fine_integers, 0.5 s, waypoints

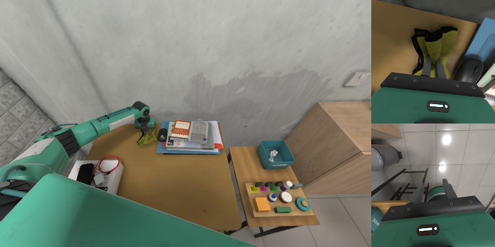R 376 -696 117, 1 1 -100, -89 -46 -1, 50. L 617 420 19, 1 2 -100, 32 -95 -1, 12. Base. Head 17 49. Camera 129 20 778, 63 20 -75, 29 -96 0
37648,-69596,11663,-26752,16266,-25,5002,61728,41970,1915,-30865,-5065,-218,1181,0,0,0,2993,8497

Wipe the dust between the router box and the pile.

37605,-69507,11733,-26753,16268,-23,5002,58767,42975,1168,-30928,-5058,-84,638,4,-9,-5,2971,8497
